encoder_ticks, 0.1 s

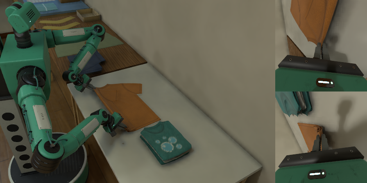R joints 62 81 -88 131 -151 43 -31, 512 -330 42, 68 20 -71, -68 -20 -70, 5. L joints 92 8 -123 137 45 -106 62, 393 72 43, 67 20 -71, -68 -21 -70, 4. Torso joints 582. Base. Camera 284 -1257 1045, 24 75 -61, 96 -28 4
2750,2968,1044,3542,335,2532,1701,5,3097,2138,647,3608,2558,840,2753,4,582,0,0,2048

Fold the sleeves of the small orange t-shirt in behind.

2732,2983,1038,3551,305,2519,1717,6,3091,2108,632,3607,2565,835,2787,0,580,0,0,2048
